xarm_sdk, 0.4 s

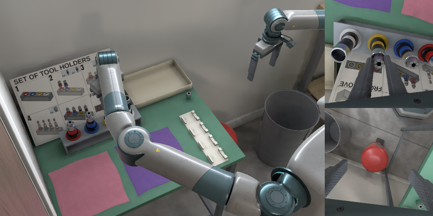R 526 -284 208, 0 0 -100, 0 100 0, 128. L 809 312 179, 15 2 -99, -12 99 0, 23. Base. Camera -102 800 1366, 49 -42 -77, -64 -77 1
right.set_servo_cartesian([526.5, -283.9, 208.5, 180.0, -0.1, 180.0])
right.set_gripper_position(850)
left.set_servo_cartesian([809.4, 312.3, 178.8, -179.9, 8.7, -173.2])
left.set_gripper_position(152)
base.move(0.0, 0.0, 0.0)

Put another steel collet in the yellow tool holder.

right.set_servo_cartesian([526.3, -284.0, 208.4, 180.0, -0.1, 180.0])
left.set_servo_cartesian([808.4, 311.6, 173.6, -179.9, 8.7, -173.2])
left.set_gripper_position(3)
